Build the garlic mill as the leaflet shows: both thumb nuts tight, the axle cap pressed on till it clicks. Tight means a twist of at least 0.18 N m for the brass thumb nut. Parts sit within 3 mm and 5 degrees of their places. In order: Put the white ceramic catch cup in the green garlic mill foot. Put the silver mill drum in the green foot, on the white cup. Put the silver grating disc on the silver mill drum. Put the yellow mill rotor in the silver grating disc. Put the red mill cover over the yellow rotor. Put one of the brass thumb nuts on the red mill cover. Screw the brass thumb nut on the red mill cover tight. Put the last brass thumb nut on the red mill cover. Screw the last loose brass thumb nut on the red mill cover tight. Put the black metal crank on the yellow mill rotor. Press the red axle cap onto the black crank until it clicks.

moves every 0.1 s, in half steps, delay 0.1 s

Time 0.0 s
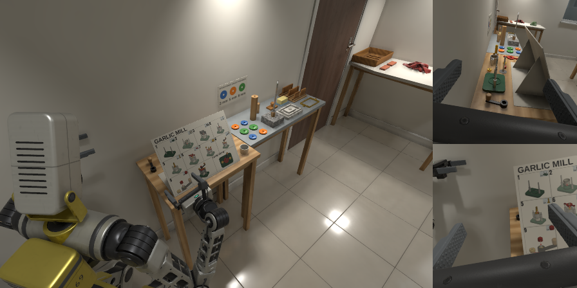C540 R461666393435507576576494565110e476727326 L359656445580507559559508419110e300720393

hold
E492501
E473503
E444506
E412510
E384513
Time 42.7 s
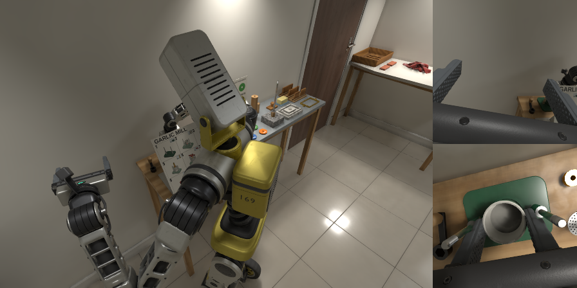C540 R429710502481595524578500562052e501623504 L399618371454507588588508546110e440682305

R500526500
R500530500
R500526500
R500516500
R501508499
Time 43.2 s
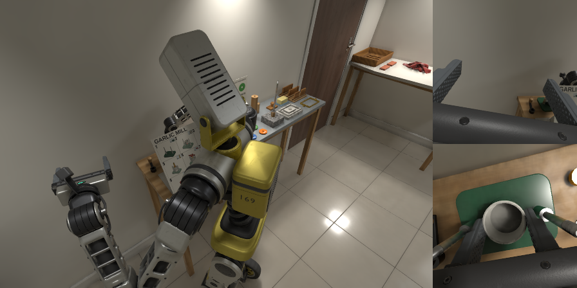C540 R429717502481595525578500562052e499626503 L399618371454507588588508546110e440682305

hold
hold
R500502500499500499514
R500502500499500499507
hold
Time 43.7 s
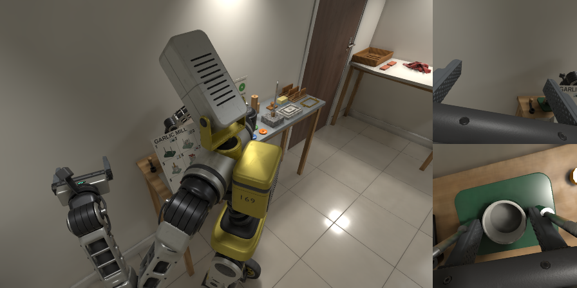C540 R429717502481595525579500562063e499626503 L399618371454507588588508546110e440682305

hold
R500492500
R500476500
R500454500
R500438500e515470505
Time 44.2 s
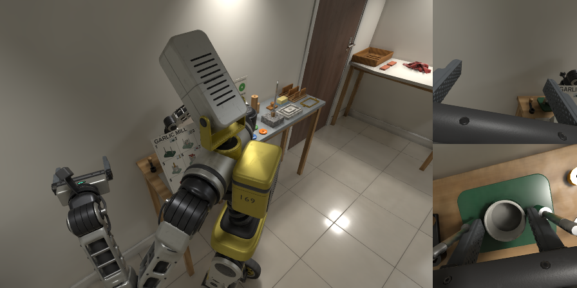C540 R429712502481595525579500562059e500624504 L399618371454507588588508546110e440682305

R500428500e518466505
R500426500e520464503
R500436500
R500454500
R500472500
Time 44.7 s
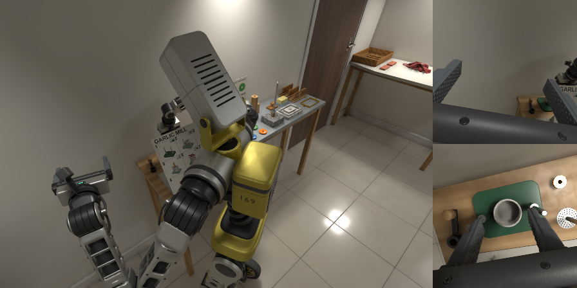C540 R429694502481595525578500562059e505616505 L399618371454507588588508546110e440683305

R500488500
hold
hold
R512496513500510500506
R528492526500522500507
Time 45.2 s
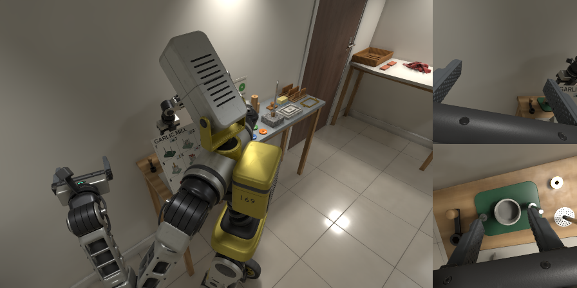C540 R429693502481595525579499561059e505616505 L399618371454507588588508546110e440683305

R539492538500528500500
R544498546499532499504
R547502549497534500500
R547506549497536500505
R547510549500534500500
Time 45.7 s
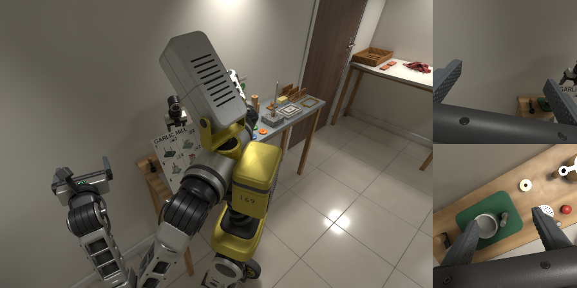C540 R442692515490596528595500533075e516617507 L399618371454507588588508546110e440683305

R547514549499534499503e528504503
R550516549499534499500e524500502
R550518549500534500500e527504502
R550524549499534501500e527514502
R550528549497534500500e527522502
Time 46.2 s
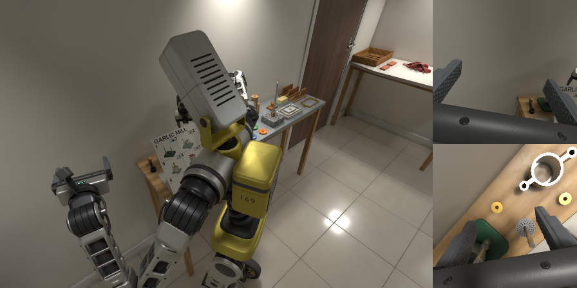C540 R456697529499596528600501501078e523619508 L399618371454507588588508546110e440683305

R551530548499534499500e524524502
R551534545499534499500
R552540542499534501500
R549542539499532501500
R539536532500526500500
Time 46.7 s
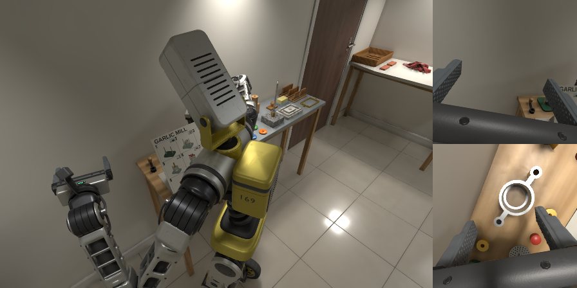C540 R470707541508596525595500469078e528624508 L399618371454507588588508546110e440683305

R526528522500518500500
R514514509
R504504501500502500500
hold
hold
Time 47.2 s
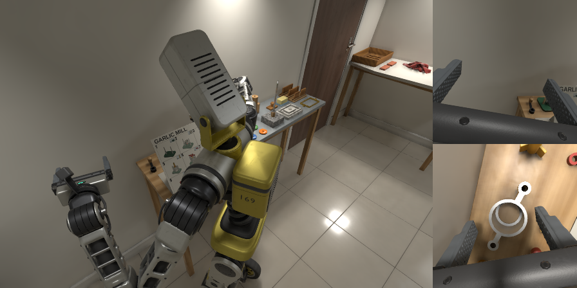C540 R473711543510597524592500461078e528625508 L399618371454507588588508546110e440682305

R501514499
R503530497
R501540499
R499542499
R499538499
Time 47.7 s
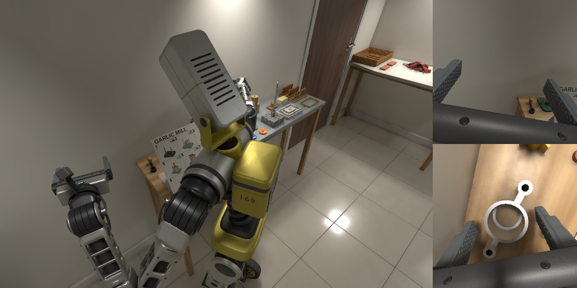C540 R474718543510597524592500461078e527627508 L399618371454507588588508546110e440682305

R500530500
R500516500
hold
hold
R500500500500500500460
R500500500500500500460
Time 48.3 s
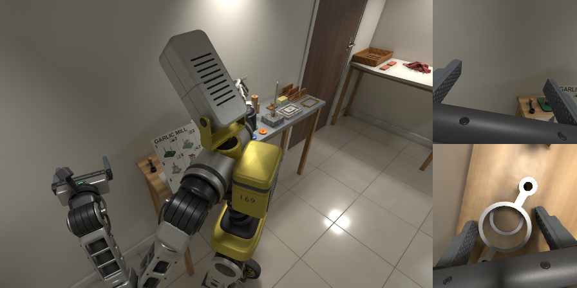C540 R474723543510596524592500461078e524629508 L399618371454507588588508546110e440682305

R500500500500500500460
R500500500500500500490
R500498500500500500490
R500488500500500500490
R500478500
R500474500
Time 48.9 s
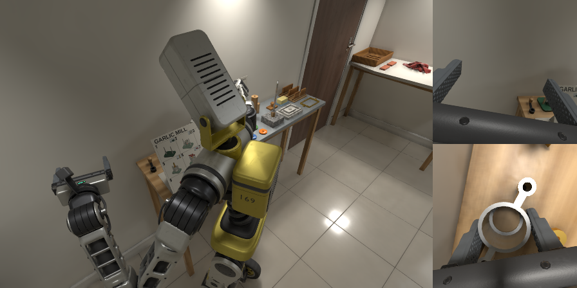C540 R474721543510597524592500461057e525629508 L399618371454507588588508546110e440682305

R500474500
hold
R500494500
Re496494501
hold
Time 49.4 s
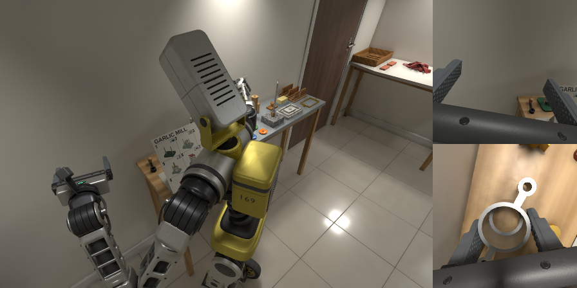C540 R474717543510596524592500461057e526628508 L399618371454507588588508546110e440682305

hold
R490484493497500500500
R479466487496498501500
R467446477496494501500
R457436469496492501500
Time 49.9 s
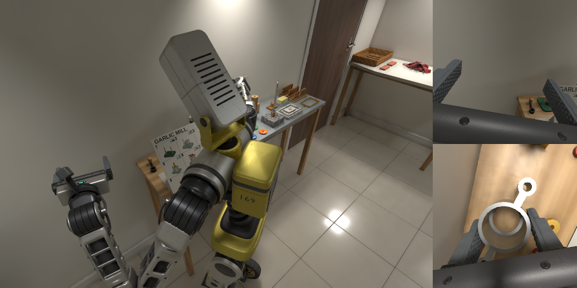C540 R471714542510597523592500461057e526626508 L399618371454507588588508546110e440682305

R448428464496494501500
R444428459496494501500
R442432454496492501500e470474498
R439440451499492501500
R435448444500492500500
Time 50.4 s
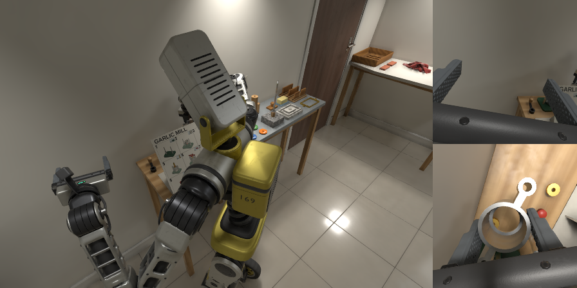C540 R456694530506598519595500469057e520619508 L399618371454507588588508546110e440683305

R432458438501492499500
R432472435501492499500
R433486431503490500500e435482485
R438502432506492500500
R445510437506492500500
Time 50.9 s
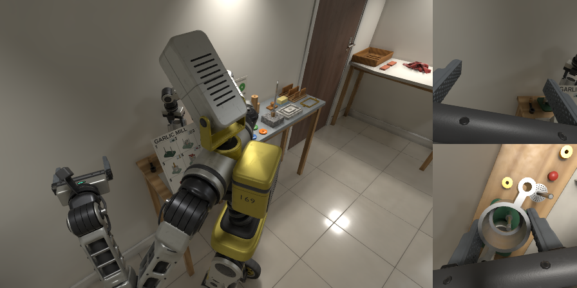C540 R437686512505597522597500477057e503615504 L399618371454507588588508546110e440683305

R459514451503494500500
R472510466503496500500
R486506483
hold
hold
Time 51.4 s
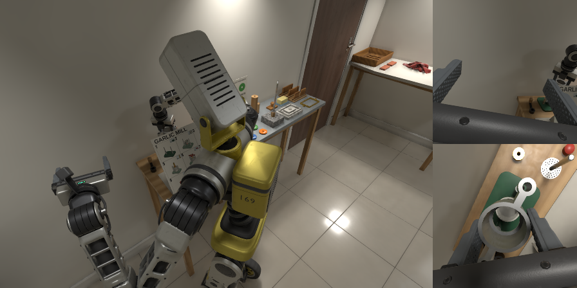C540 R429688502505597525598500480057e495616501 L399618371454507588588508546110e440683305

hold
R503508500
R503516500
R501524501501498499500
R500528500
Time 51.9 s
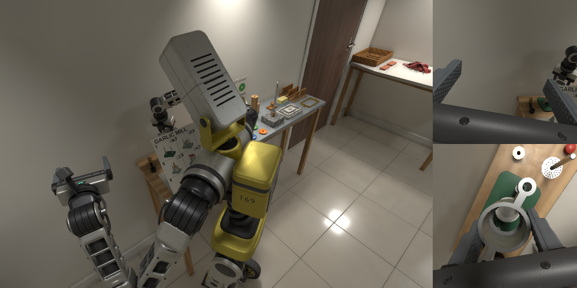C540 R429691503505597525598500480057e494617501 L399618371454507588588508546110e440683305

R500526500500500500500
R500518500
R500510500
hold
hold
